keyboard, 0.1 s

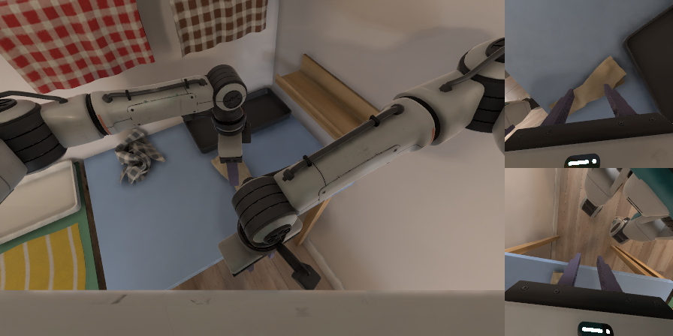R 14 501 107, 0 100 0, -85 0 -53, 40. L -50 505 340, -1 100 1, -6 -1 100, 74. Base. Head 0 56. Camera 573, 0 83 56, 100 0 0

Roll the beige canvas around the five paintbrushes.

L> d1 f1 s2 q3 z3
